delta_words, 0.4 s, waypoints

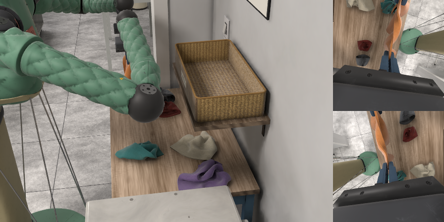R -180 723 1616, -5 95 31, 99 0 14, 5. L -199 726 1751, 4 94 -34, -99 0 -14, 3. Base. Camera 1871, -2 52 86, 100 3 0

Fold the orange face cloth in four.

R right 1 near 10 tipaway 2 open 34 L right 0 tipnear 1 close 1 B500499500
